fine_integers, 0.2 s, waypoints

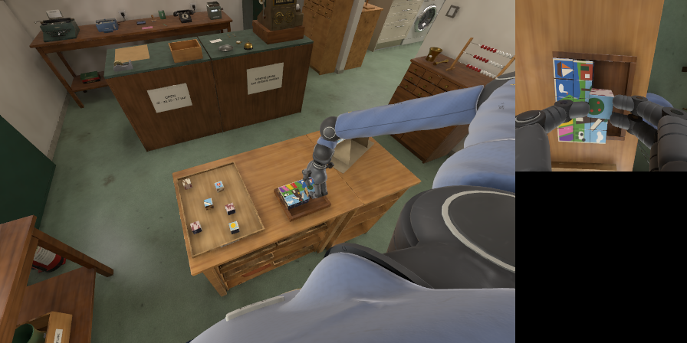R 525 -551 107, 0 0 -100, -99 11 0, 32, tips 0 -29 159, 15 26 160, -15 25 161. Base. Head -28 50. Camera 122 -47 958, 57 -30 -77, -47 -88 0
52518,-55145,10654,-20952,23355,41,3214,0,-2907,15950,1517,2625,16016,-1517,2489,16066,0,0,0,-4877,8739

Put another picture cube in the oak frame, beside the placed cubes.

51986,-56629,10391,-20978,23393,12,1722,0,-2205,15661,1517,2173,15864,-1517,1829,15821,-1,-2,-1,-4866,8739
